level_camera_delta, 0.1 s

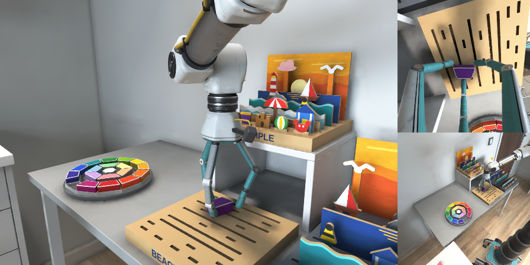R 44 295 559, -1 100 0, -100 -1 -4, 60, tips 0 -36 199, 31 18 199, -31 18 200. Base. Camera 346, 0 24 97, 100 2 0

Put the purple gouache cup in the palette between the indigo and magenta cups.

R500504499500500500501t500500500i500500500m500500500 B500500500
